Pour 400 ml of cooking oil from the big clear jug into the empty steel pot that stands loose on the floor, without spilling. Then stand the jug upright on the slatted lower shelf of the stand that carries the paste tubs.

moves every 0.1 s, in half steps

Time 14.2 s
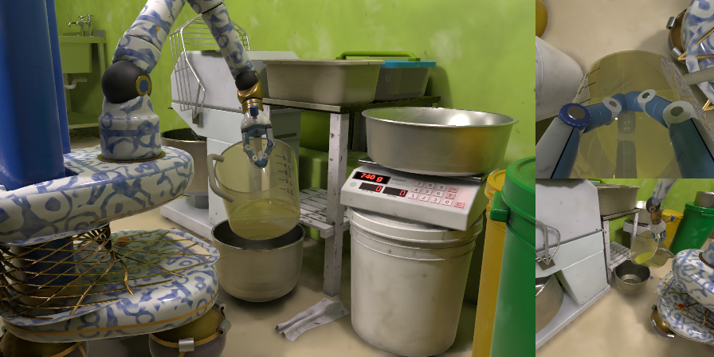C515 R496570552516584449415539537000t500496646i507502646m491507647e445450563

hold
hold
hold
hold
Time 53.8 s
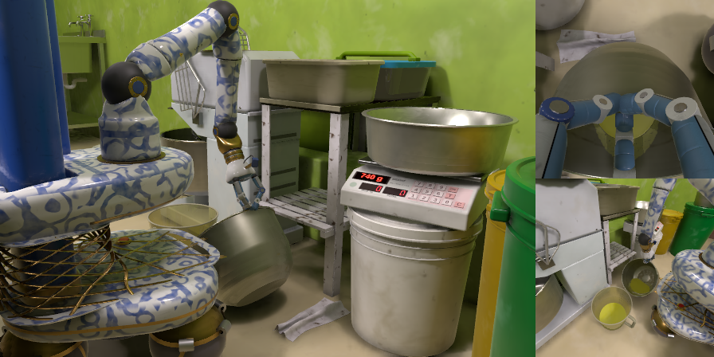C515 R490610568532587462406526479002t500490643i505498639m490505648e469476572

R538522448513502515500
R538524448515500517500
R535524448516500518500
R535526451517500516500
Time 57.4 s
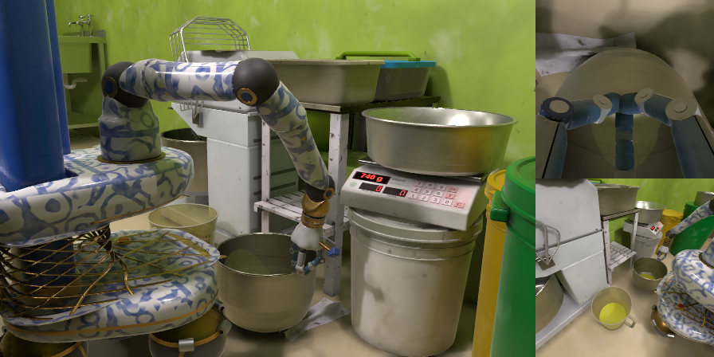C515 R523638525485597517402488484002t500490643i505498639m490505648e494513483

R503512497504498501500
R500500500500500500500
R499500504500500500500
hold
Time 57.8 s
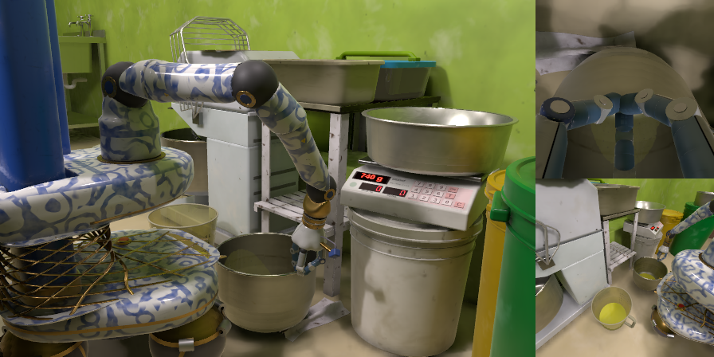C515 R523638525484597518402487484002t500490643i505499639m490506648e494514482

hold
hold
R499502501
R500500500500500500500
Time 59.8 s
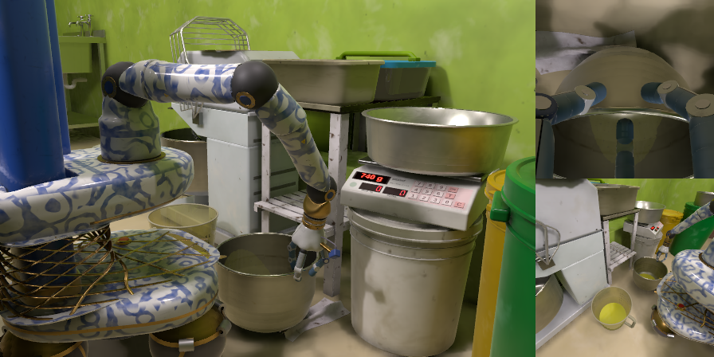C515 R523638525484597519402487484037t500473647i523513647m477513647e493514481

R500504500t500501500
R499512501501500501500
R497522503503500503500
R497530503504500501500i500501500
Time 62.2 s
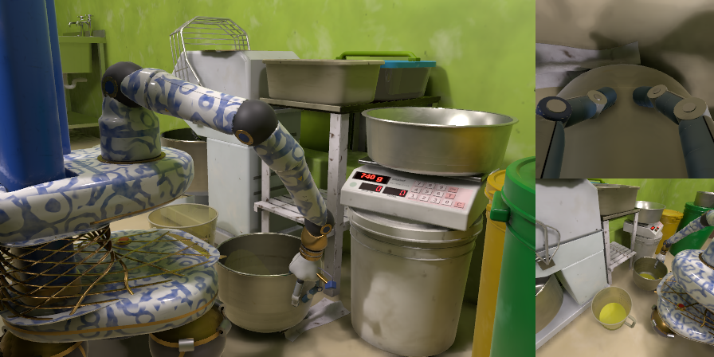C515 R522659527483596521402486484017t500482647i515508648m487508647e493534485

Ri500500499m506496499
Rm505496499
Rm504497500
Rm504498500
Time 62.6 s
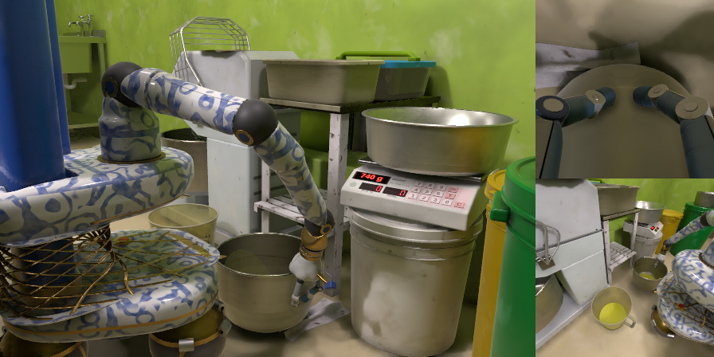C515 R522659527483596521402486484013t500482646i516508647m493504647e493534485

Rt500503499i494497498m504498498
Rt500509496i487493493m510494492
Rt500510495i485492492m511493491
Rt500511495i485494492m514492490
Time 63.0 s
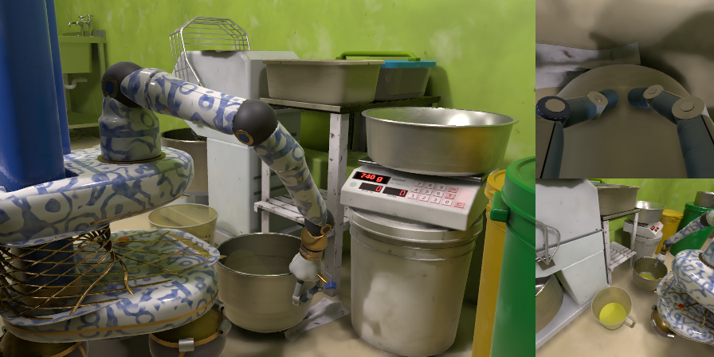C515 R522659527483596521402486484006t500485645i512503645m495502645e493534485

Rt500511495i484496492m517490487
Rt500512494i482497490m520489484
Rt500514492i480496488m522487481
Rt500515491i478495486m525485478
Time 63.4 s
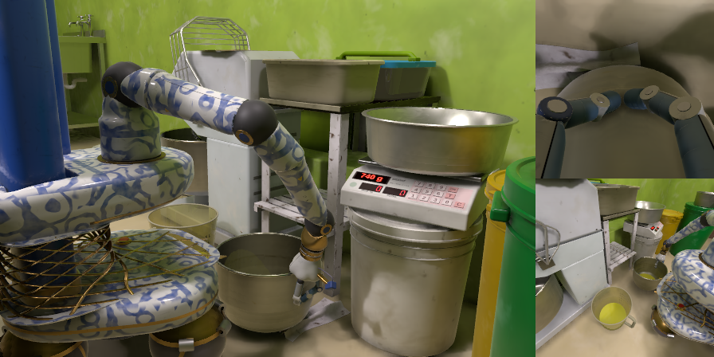C515 R522659527483596521402486484003t500487644i510502644m495502645e493534485

Rt500516491i476496486m526485477
Ri477498487m526484476
hold
Ri477500487m525484477
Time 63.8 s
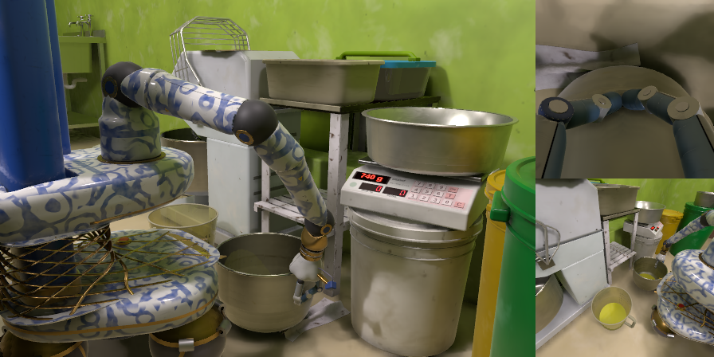C515 R522659527483596521402486484002t500489643i509500643m495503645e494534485

hold
hold
R497494506t499514492i477501487m526483476
R496490507499498499500
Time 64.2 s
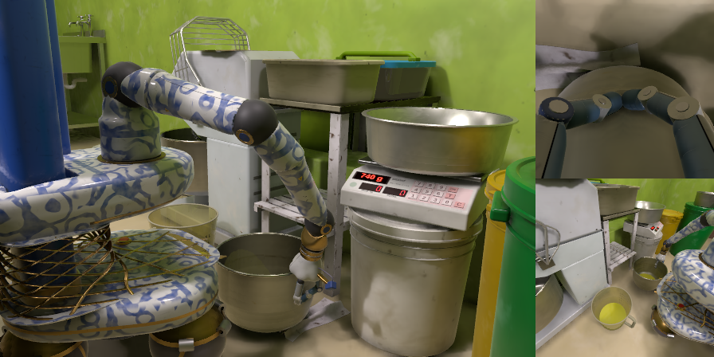C515 R522659527483596521402486484001t500489643i509500643m495502645e494533485

R493484510496498496500t499514492i477502488
R489478512494500495500
R485470516491500495500t499513492i477504488m526483475
R481464520488498492500t499513492i477505488m527483474
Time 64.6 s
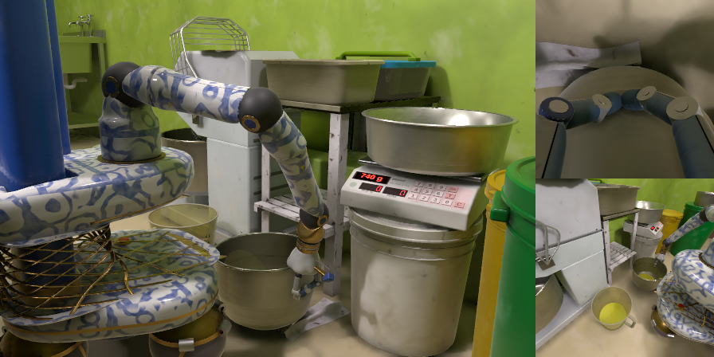C515 R521656528487598516402490484001t500489643i509500643m494502645e496526489

R475458526486498489500
R471454531486500489500t499513493i477506489m526484476
R470452535484500488500
R466454536483500489500t499512493i478507489m526483475
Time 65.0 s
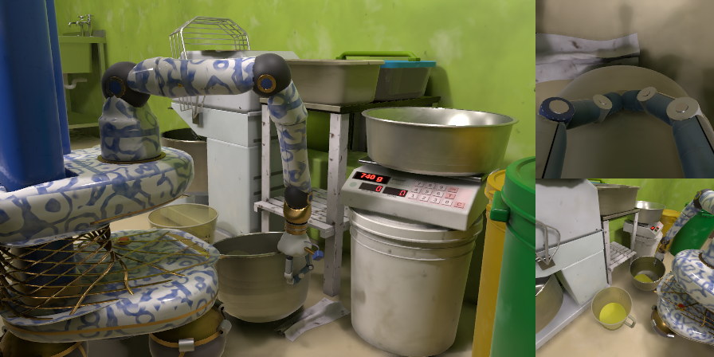C515 R517647533497600505401498485001t500490643i508500643m493502646e501508510

R463454539481498488500
R462458541481498488500
R462458544481500488500t499511494i479507490m528483474
R462460544481500488500t499510494
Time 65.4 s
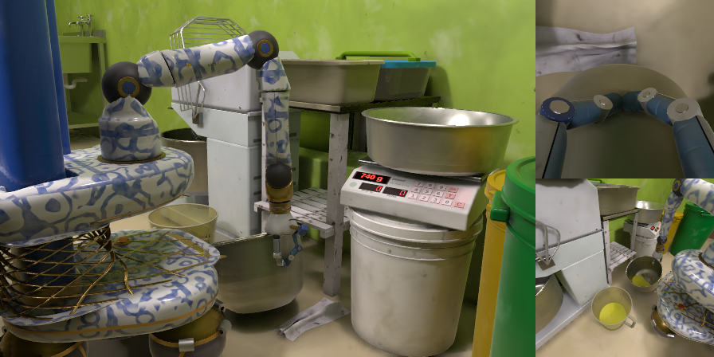C515 R511638541507599491401505485001t500490643i508501642m493502646e493496553

R462462546481500485500t499510494i479507491
R462464546481500485500t499510494i480507491
R462464546483500486500t498510494m529482473
R462466546483500486500t498510495
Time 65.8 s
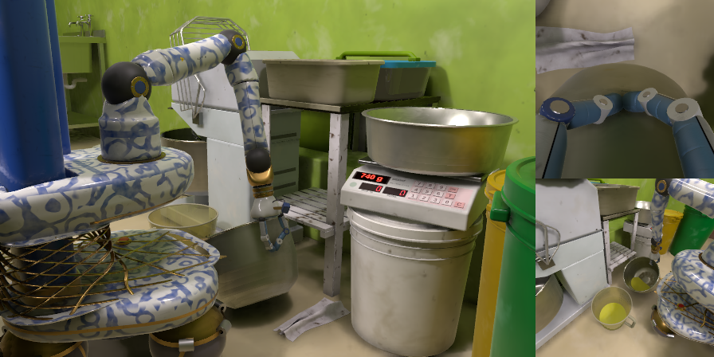C515 R504631550518596477403515483001t500490643i508501643m493502646e470495582

R462468546484500488500t498509495
R462472546486498489500t498509495m529482472
R463476545487498488500t498509495
R463478545488500489500t498509495i481506492
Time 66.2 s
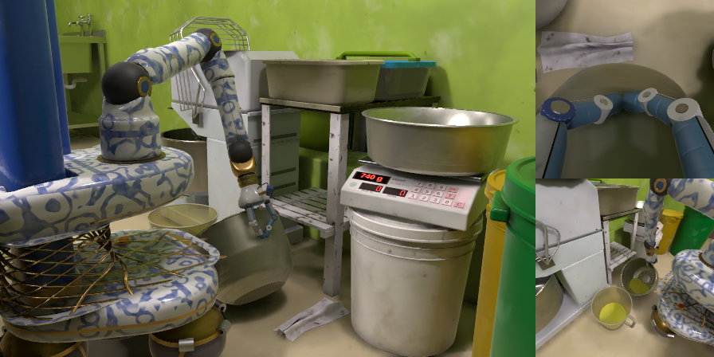C515 R496625558529589464405523480001t500490643i508502643m492502646e452493593

R466482542490500490500t498509495
R470484541490500493500t498509495m530482471
R470486538490500493500t498509495
R473488535493498493500t498509495i482507492
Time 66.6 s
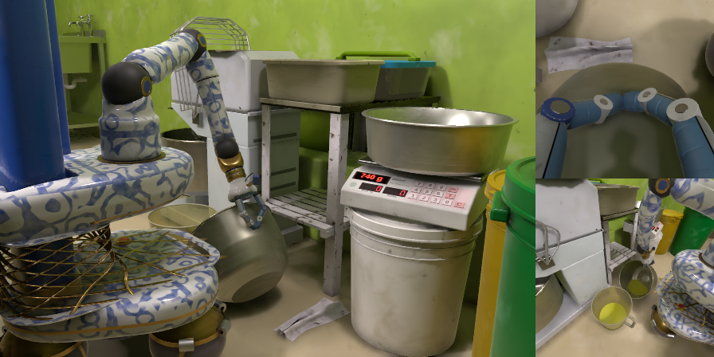C515 R490622566536582455407529478001t500490643i508501643m492502646e441494597

R476490532494498495500t498509495
R478490529494500495500t498509495
R480490528496500496500t498509495m530482470
R480490525497500497500t498508495
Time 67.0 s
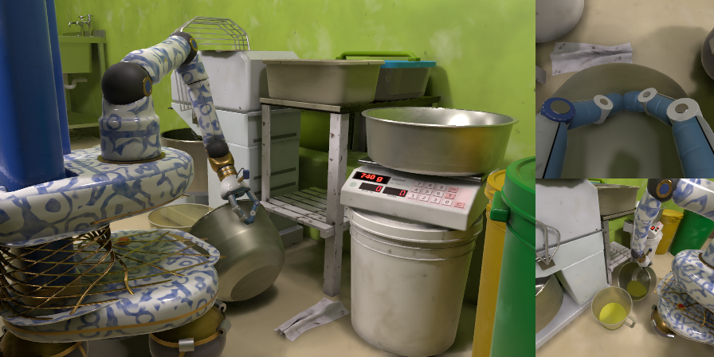C515 R485620572541575449409533475001t500490643i508501643m492503646e435496599

R484490523497500497500t498508495
R485484519499500499500t498508495m531482470
R489482514500500500500t498508495
R492480512501500501500t500512492i480491484m528486477
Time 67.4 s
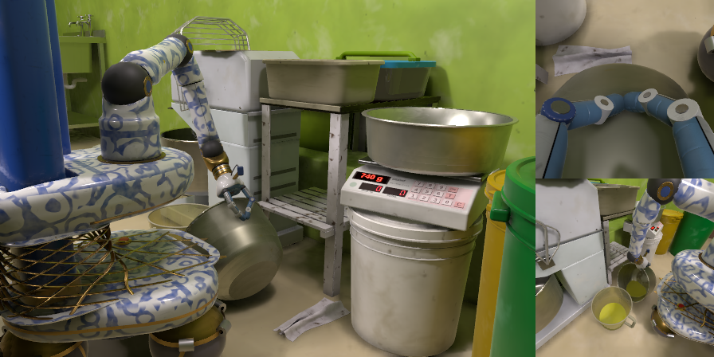C515 R482619576544571445410535474000t500492642i507502643m492503646e431497600

R496480507t500511493m528485477
R496476504
R497478503i481491486
R499478504
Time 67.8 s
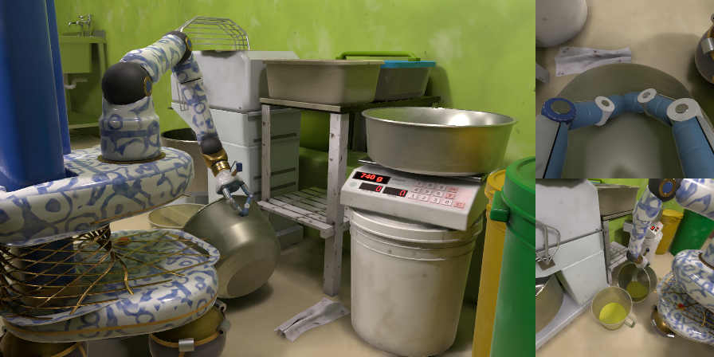C515 R482616576544571445410535474000t500493641i507501642m492503647e431494600

R499482504503500503500
R497484503
hold
R499490501
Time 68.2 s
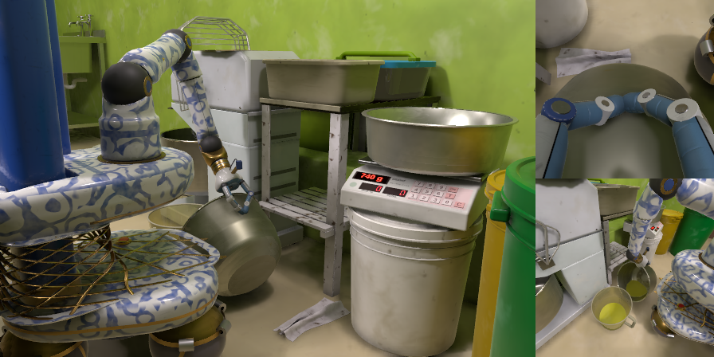C515 R482615577544570444410535473000t500493641i506501642m492503647e431493599

Rm529485476
R499490501506500503500
R499490501507500504500
hold
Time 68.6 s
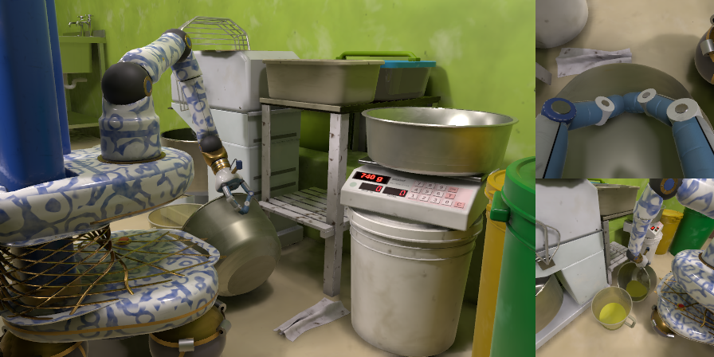C515 R482615577544571445410535474000t500493641i507501642m492503647e431493599

hold
hold
hold
R497490503506500505500
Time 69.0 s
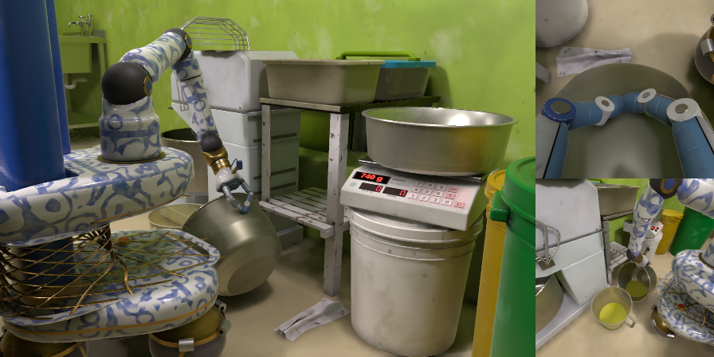C515 R482615577544571445410535474000t500493641i506501642m492503647e431493599

hold
hold
hold
hold
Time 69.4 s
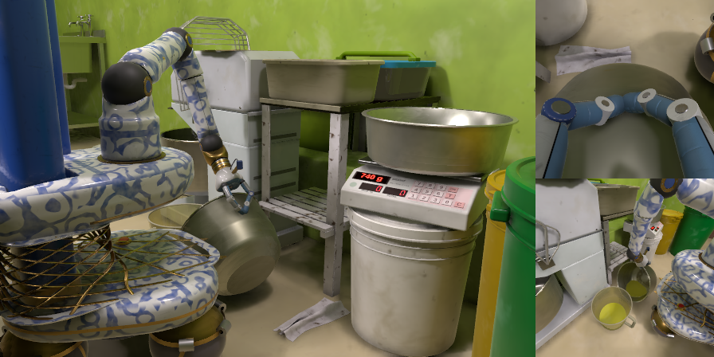C515 R482615577543572446410534474000t500493641i506501642m492503647e432492599

hold
hold
hold
R500492503506500503500
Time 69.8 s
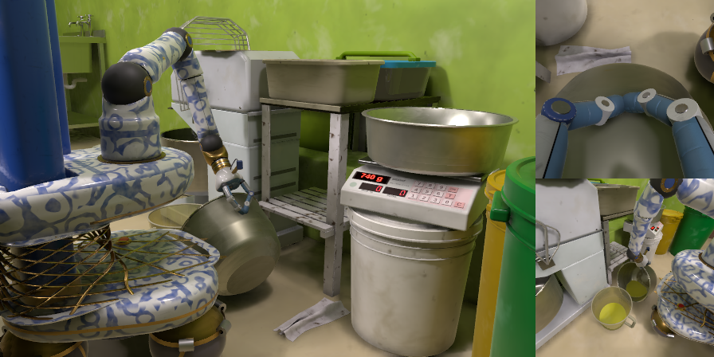C515 R482615577543572446410534474000t500493641i507501642m492503647e432492599

hold
R497490503
hold
hold
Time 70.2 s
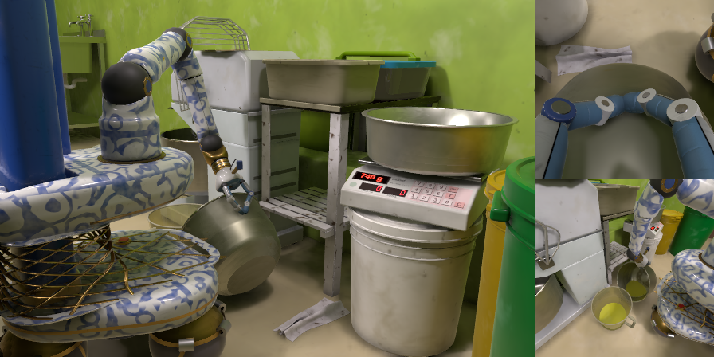C515 R482615577543572446410535474000t500493641i506501642m492503647e431492599

hold
hold
hold
hold
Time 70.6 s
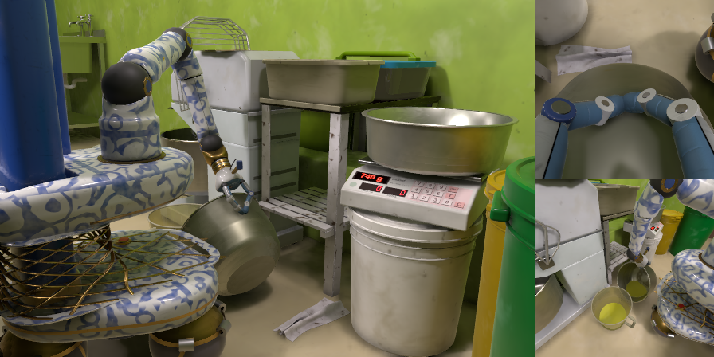C515 R482615577543572446410535474000t500493641i507501642m492503647e431492599

hold
hold
hold
R499490501
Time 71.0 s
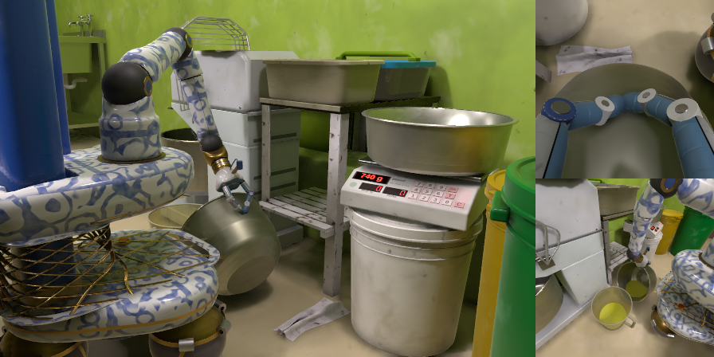C515 R482615577543572446410535474000t500493641i506501642m492503647e431492599

hold
hold
hold
hold
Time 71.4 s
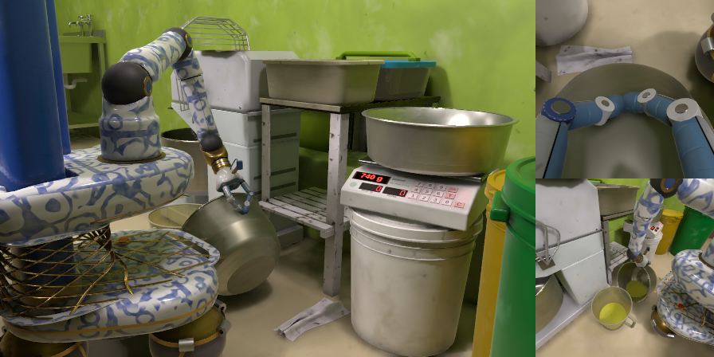C515 R482615577543572446410535474000t500493641i507501642m492503647e431492599

hold
hold
hold
hold
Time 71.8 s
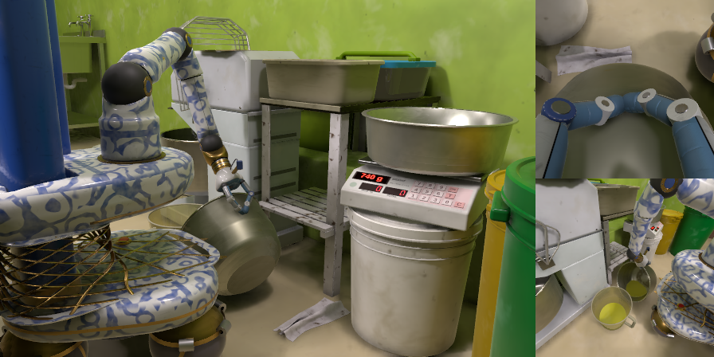C515 R482615577543572446410535474000t500493641i507501642m492503647e431492599

hold
hold
hold
hold
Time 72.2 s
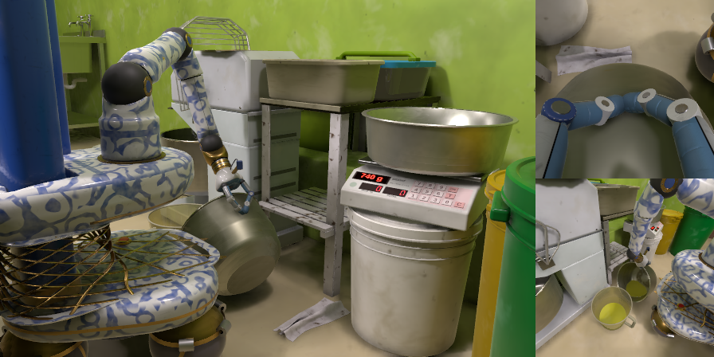C515 R482615577543572446410535474000t500493641i507501642m492503647e431492599

hold
hold
hold
hold
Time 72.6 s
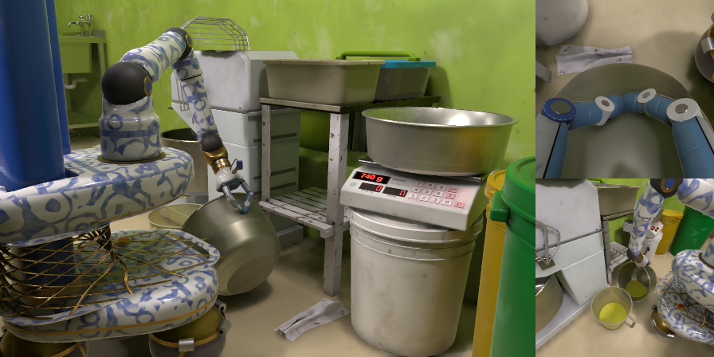C515 R482615577543572446410535474000t500493641i507501642m492503647e431492599

hold
hold
hold
hold
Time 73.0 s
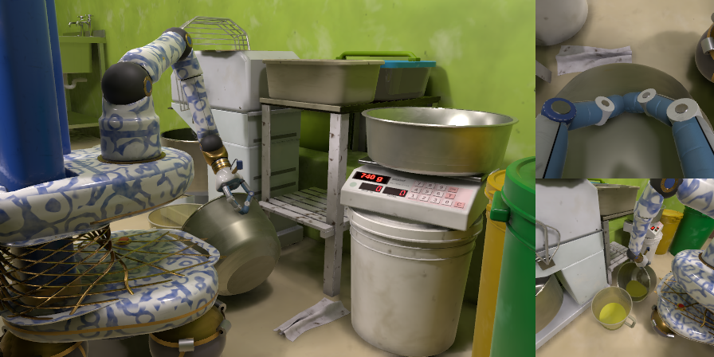C515 R482615577543572446410535474000t500493641i507501642m492503647e431492599

hold
hold
hold
hold
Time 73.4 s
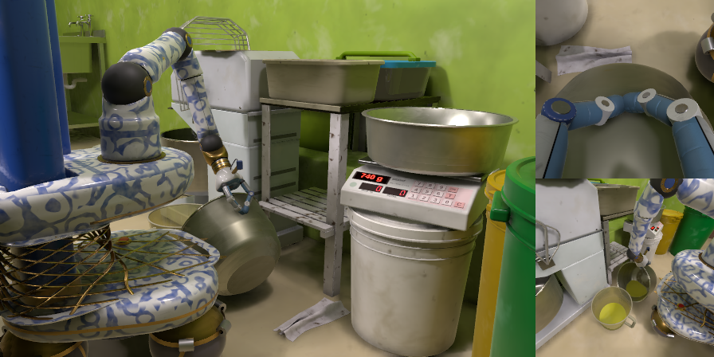C515 R482615577543572446410535474000t500493641i507501642m492503647e431492599

hold
hold
R499486501
R499480501
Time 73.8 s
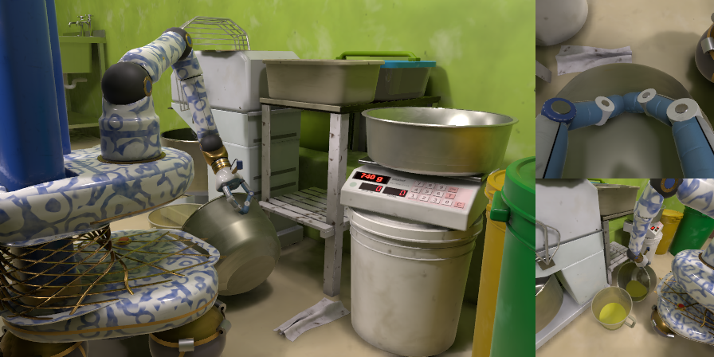C515 R482614577543572446410535474000t500493641i507501642m492503647e431492599

R500474500
R499470499
R500464497
R500458497e491472489
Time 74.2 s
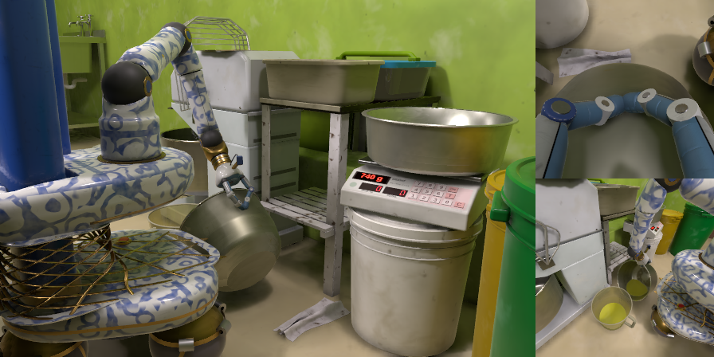C515 R482610576543572446410535474000t500493641i506501642m492503647e431488598

R500450497e490466485
R498442496e499456477
R498432496e506446470
R498428496e505442466
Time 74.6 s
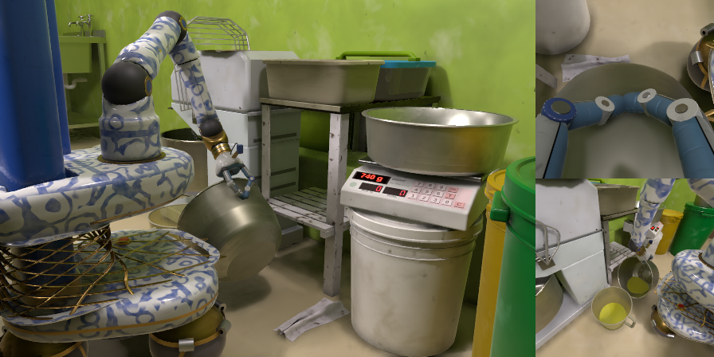C515 R482601575543572446410535474000t500493641i507501642m492503647e429480594

R496424499e503440462
R494422500e503440459
R492420503e501442455
R489422506e500444453
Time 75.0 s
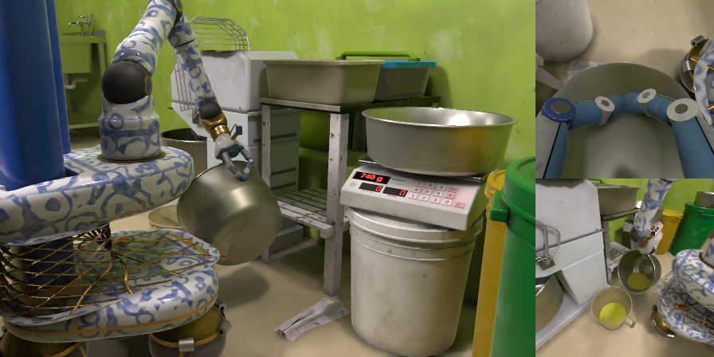C515 R482586574543572446410535474000t500493641i506501642m492503647e427467587

R483424509e497448453
R481426512e494456456
R475432518e492464459
R472438523e490470464
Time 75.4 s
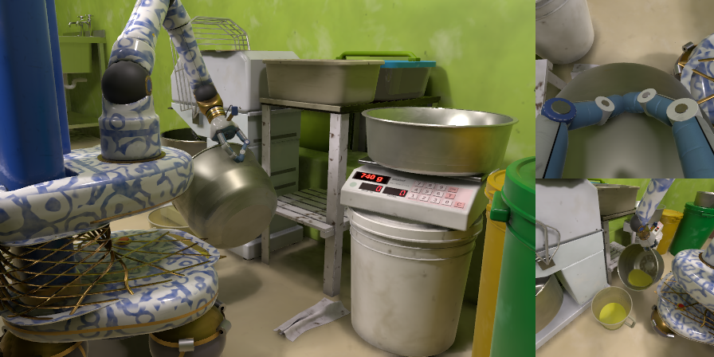C515 R478573576543572446410534474000t500493641i507501642m492503647e424458579

R467444529e491478472
R461452532e491484478
R460462537e491492486
R457470540e493500493
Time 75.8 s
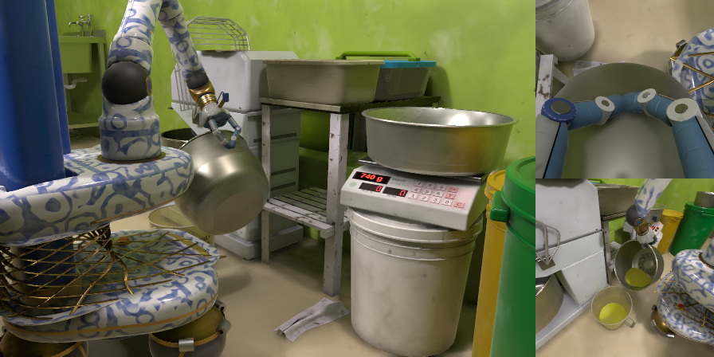C515 R471565583543572446410534474000t500493641i506501642m492503647e421454575

R457478540e492504500
R459484538e492506503
R461488535e492508506
R466490534e495510509
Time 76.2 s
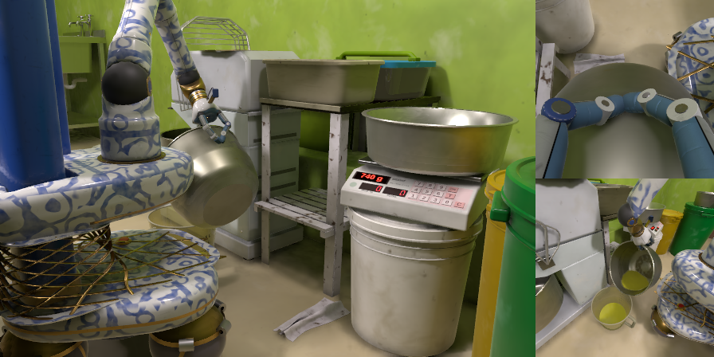C515 R462563591543572445410534474000t500493641i506501642m492503647e418455576

R470492529e496508507
R474492525506498503500e497510509
R482490519e499506504
R485490516506500503500e500504503
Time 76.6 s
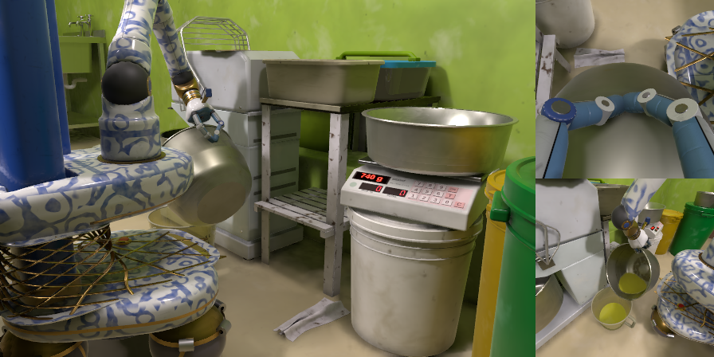C515 R457563596544572446410535474000t500493641i506501642m492503647e416457578

R488490510e503504503
R489492509e501502501
Re503500500
hold
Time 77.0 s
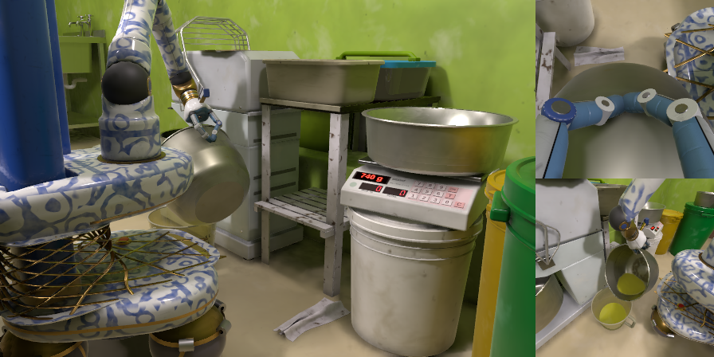C515 R456564598543572445410535474000t500493641i506501642m492503647e415458579

hold
hold
hold
hold
